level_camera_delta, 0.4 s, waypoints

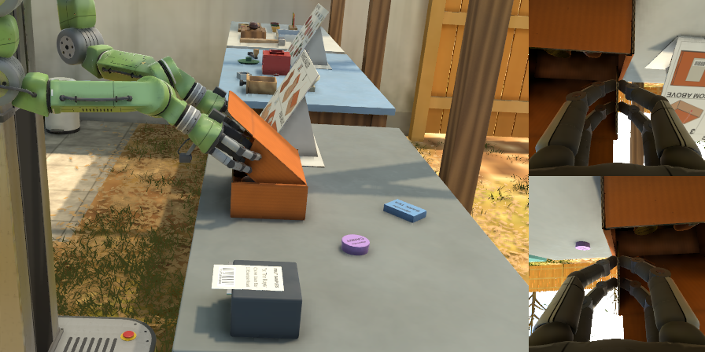R -3 449 1260, 85 53 3, -2 -3 100, 0, tips 19 -5 147, 18 9 146, -18 9 146, -18 -5 146. L -12 450 1492, 85 53 4, -6 2 100, 0, tips 18 7 147, 18 -7 147, -18 -6 147, -18 7 146. Base. Camera 1384, 2 36 93, 100 -6 0

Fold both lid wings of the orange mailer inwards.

R500501500500500500503t500497500i500504499m500502500r500497500 L500500500500500500500t500488494i500518491m500516492r500485492 B500500500
